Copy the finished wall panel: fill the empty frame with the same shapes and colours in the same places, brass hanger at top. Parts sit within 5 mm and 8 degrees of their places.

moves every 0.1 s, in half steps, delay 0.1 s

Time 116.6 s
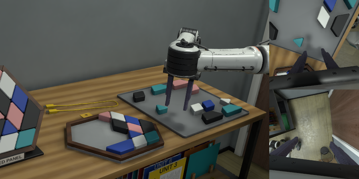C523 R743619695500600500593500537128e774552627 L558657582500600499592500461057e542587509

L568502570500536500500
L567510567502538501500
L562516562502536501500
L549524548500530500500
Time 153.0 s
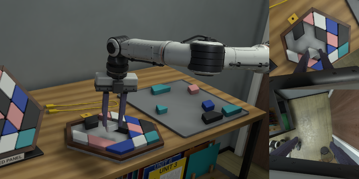C523 R743619695500600500593500537128e774551627 L499657536501600500598499519040e553576486

L495502497
hold
L499500502
L500502500
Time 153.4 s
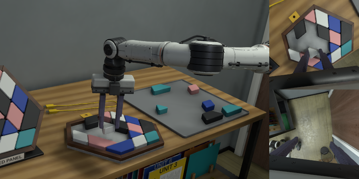C523 R743619695500600500593500537128e774551627 L496658534500600500599500517040e552576487

L500506500
L500512500
L500526500
L500536500
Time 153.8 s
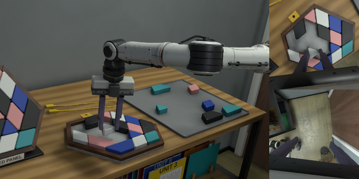C523 R743619695500600500593500537128e774551627 L496661534500600500599500517040e552576487

L498530499
L500520500500500500510
L500510500500500500507
hold
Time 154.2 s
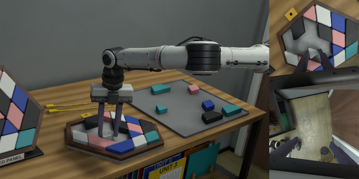C523 R743619695500600500593500537128e774551627 L496666534501600500599500517040e551577488

hold
hold
hold
L502496501
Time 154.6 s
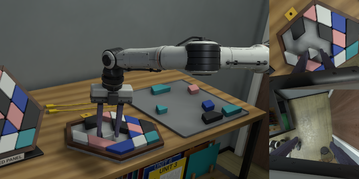C523 R743619695500600500593500537128e774551627 L496667534500600500599500517047e551577488

L500480500
L501464502
L515460512
L531466525500500500511
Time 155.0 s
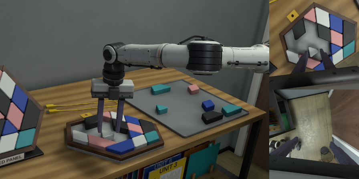C523 R743619695500600500593500537128e774551627 L497661534500600500599500517047e552576487

L551478542
L570488558e503502495
L580494567e501508498
L582498572
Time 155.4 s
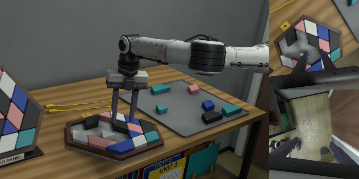C523 R743619695500600500593500537128e774552627 L507657543500600500599500517047e553575486

L584500572
L585500570
L585500570
L585500570
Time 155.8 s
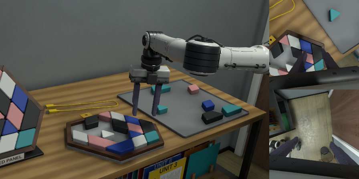C523 R743619695500600500593500537128e774552627 L528657561500600500599500517058e551577489

L584502572500502500500
L584502572
L583500570
L583498570
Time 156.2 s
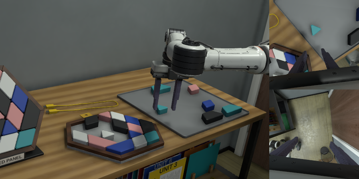C523 R743619695500600500593500537128e774552627 L547657576499600500599501516058e545583500

L584500572
L584500572e483534595
L585500570
L583500570
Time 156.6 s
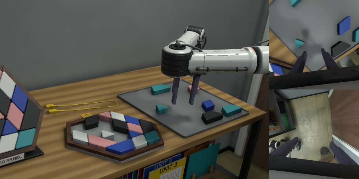C523 R743619695500600500593500537128e774552627 L566657592500600500599500516058e540591519

L585502570
L584502572500502500500
L581508569
L574516563
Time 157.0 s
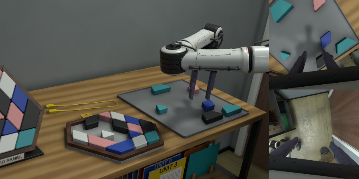C523 R743619695500600500593500537128e774551627 L585657608500600499599500515058e542599544

L558522548e524514564
L539524531
L519516515
hold
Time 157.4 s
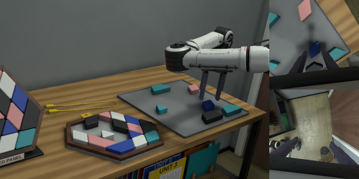C523 R743619695500600500593500537128e774552627 L596662617500600499599500515058e548602560

hold
L500500500
L500502500
L498516499
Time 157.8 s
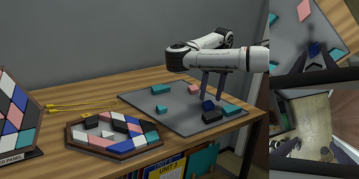C523 R743619695500600500593500537128e774552627 L596662617500600500599500515058e548603560

L499528498500498500500
L499526498
L500516500
L500508500
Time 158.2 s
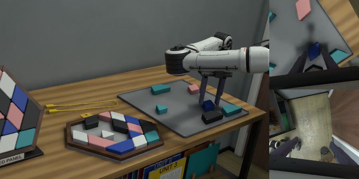C523 R743619695500600500593500537128e774552627 L596667617500600500599500516058e548605560

hold
hold
L500498500500498500460
L500500500500498500460
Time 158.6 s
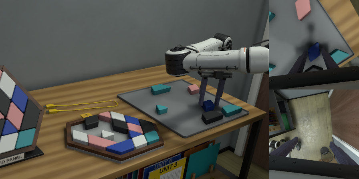C523 R743619695500600500593500537128e774552627 L596668617500600500599500516058e548605559

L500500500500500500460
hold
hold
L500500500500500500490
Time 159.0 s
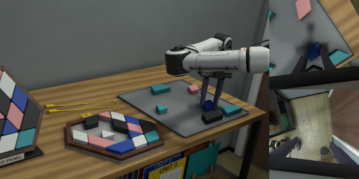C523 R743619695500600500593500537128e774552627 L596668617500600500599500517046e548605559

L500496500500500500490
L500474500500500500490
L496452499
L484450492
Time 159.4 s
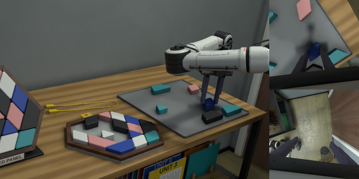C523 R743619695500600500593500537128e774552627 L596665617500600500599500517045e548604560

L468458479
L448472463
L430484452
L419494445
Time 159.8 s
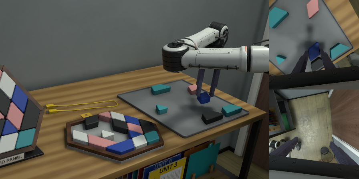C523 R743619695500600500593500537128e774552627 L587656611500600500599500517041e545600553

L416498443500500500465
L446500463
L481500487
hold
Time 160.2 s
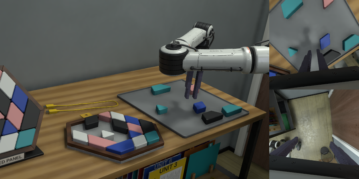C523 R743619695500600500593500537128e774552627 L573655601500600501599500517010e540596534

hold
hold
L525512517
L551520534500502500540
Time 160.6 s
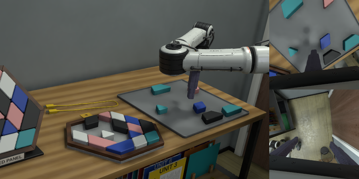C523 R743619695500600500593500537128e774552627 L573655602500600500599500517000e540596534

L560518541500502500540
L554508537500502500540
L533502523500500500540
L513500507500500500524
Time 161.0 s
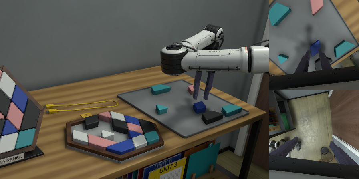C523 R743619695500600500593500537128e774552627 L585659610500600500599500515045e543600547

hold
hold
hold
hold
L498520499
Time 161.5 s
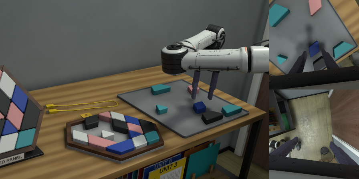C523 R743619695500600500593500537128e774552627 L586659610500600500599500515058e544601549

L498536499
L500536500
L500528500
L500520500
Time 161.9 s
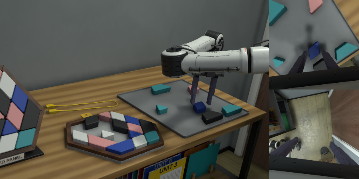C523 R743619695500600500593500537128e774552627 L586665610500600500599500515058e544603549

L499514502
hold
L500502500
L501500498500500500460
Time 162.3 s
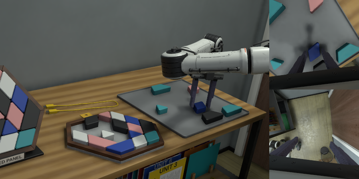C523 R743619695500600500593500537128e774552627 L586668611500600500599500515058e544604548

L500500500500500500460
L500500500500500500460
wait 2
L500500500500500500490
L500494500500500500490
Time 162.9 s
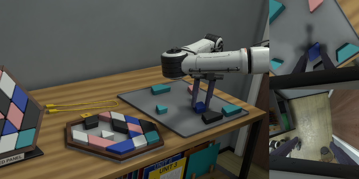C523 R743619695500600500593500537128e774552627 L586668611500600500599500515045e544604548

L500464500500500500490
L496438499
L484444490
L469468477
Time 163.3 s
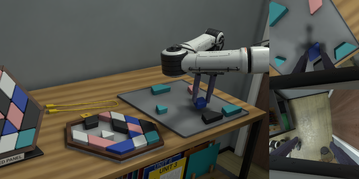C523 R743619695500600500593500537128e774552627 L585660611500600500599500515045e544601549

L447484465
L430490452
L421496446
L416500443500498500500
